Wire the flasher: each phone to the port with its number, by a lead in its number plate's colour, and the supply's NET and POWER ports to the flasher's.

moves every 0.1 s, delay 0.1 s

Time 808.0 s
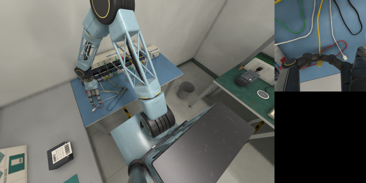C558 R406689368499600492518493402000t500487658i530618663m500509660r470616663e479530357

R515481536500533503500
R515481535501532503500
R514482535502532503500
R510483537502533503500
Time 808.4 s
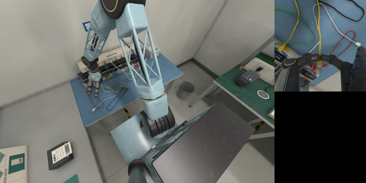C558 R412681384491600495471493405000t500487658i530618663m500509660r470616663e487524355

R508483541502533502500
R504483545502532502500
R499485548502528502500
R496488549502523501500
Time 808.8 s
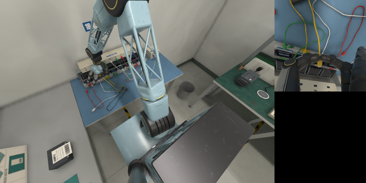C558 R415673401487599503430493429000t500487658i530618663m500509660r470616663e488521351

R493493542502514500500
R490498531
R492501517
hold
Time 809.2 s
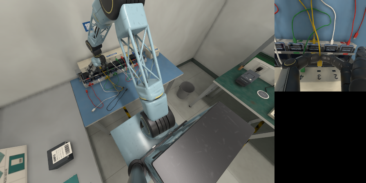C558 R412670419488599507416494446000t500487658i530618663m500509660r470616663e485525355

hold
hold
hold
hold
